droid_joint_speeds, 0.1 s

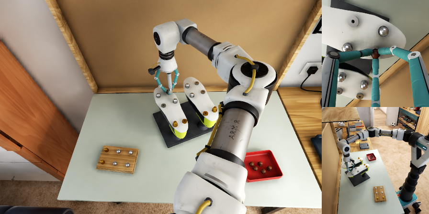R joints 91 46 -95 64 -88 85 -160, 647 -318 183, 0 0 -100, 100 -3 0, 13, tips 0 -13 199, 12 6 199, -10 7 199. Torso joints 382. Camera 39 -208 852, 61 -6 -79, -19 -98 -7

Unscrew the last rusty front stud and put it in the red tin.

[0.00, 0.00, 0.00, -0.01, 0.00, 0.00, 0.55, 1.00, 0.000, -0.031, 0.010, 0.041, 0.020, 0.010, -0.040, 0.020, 0.010, 0.000]
